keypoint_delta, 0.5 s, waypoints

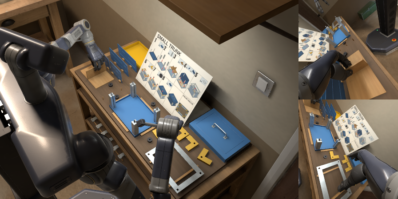R 73 1005 671, 0 100 0, 24 0 97, 96, tips 15 -12 123, 21 106 124, 4 106 125, -13 107 122, -28 104 102. L -305 1146 1221, 0 100 0, -61 0 80, 2, tips 15 -38 124, 23 -55 125, 7 -55 125, -10 -40 63, -21 -39 57. Base. Camera 1222, 0 76 65, 100 0 0

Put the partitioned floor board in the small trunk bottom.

Rt500500500r500500500 L500480500502500497497500504t501489496i499504499m499505497r500500496l500499497 B500500500
